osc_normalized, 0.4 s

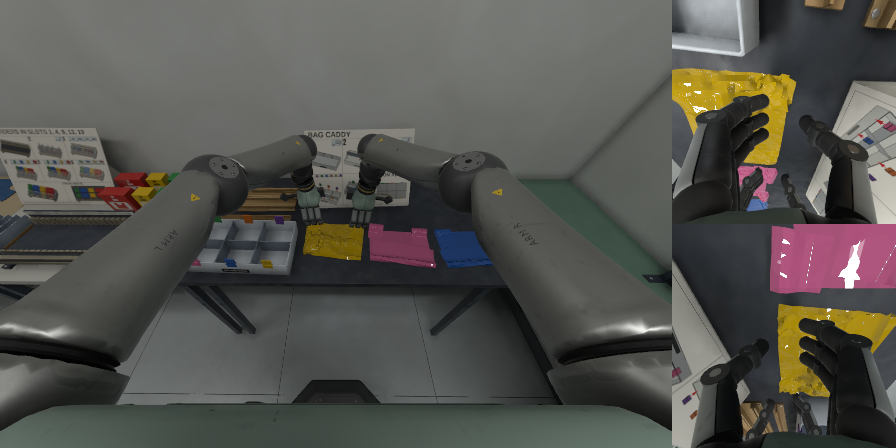R 696 -78 815, 4 12 -99, -100 0 -4, 35, tips 0 -27 145, 23 25 146, 0 26 147, -23 25 147. L 709 77 814, 3 -14 -99, 100 0 3, 35, tips 0 27 145, 23 -25 147, 0 -25 146, -23 -25 147. Base. Head 0 49. Camera 135 0 1430, 65 0 -76, 0 -100 0

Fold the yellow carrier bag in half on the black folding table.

[-0.139, 0.021, 0.044, -0.048, -0.110, -0.001, 0.44, 0.000, 0.000, 0.000, 0.000, 0.000, 0.000, 0.000, 0.000, 0.000, 0.000, 0.000, 0.000, -0.157, -0.020, 0.046, 0.047, -0.112, 0.000, 0.45, 0.000, 0.000, 0.000, 0.000, 0.000, 0.000, 0.000, 0.000, 0.000, 0.000, 0.000, 0.000, 0.000, 0.000, 0.000, 0.000, 0.000]
